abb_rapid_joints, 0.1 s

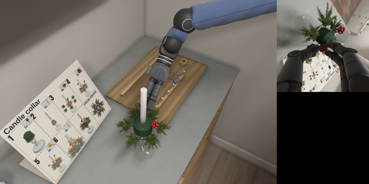R joints 68 63 -88 101 -47 26 16, 699 -260 207, -2 73 -68, -37 62 69, 16, tips 0 -20 177, 15 19 178, -15 17 177. Torso joints 918. Base. Camera 400 226 898, 38 -57 -73, -83 -56 0
MoveAbsJ [67.8,63.0,-88.1,100.7,-46.6,25.7,16.5], vmax, fine, tool0;
g_MoveTo 16.1;
Set_thumb [0.0,-20.4,176.7];
Set_index [15.2,19.4,178.4];
Set_middle [-15.2,17.1,177.3];
Set_torso [918.5];
Set_base [0.0,0.0,0.0];

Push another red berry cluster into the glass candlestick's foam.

MoveAbsJ [67.9,63.1,-88.1,100.6,-46.8,25.8,16.4], vmax, fine, tool0;
g_MoveTo 22.1;
Set_thumb [0.0,-24.4,176.7];
Set_index [15.2,23.4,178.4];
Set_middle [-15.2,21.1,177.3];
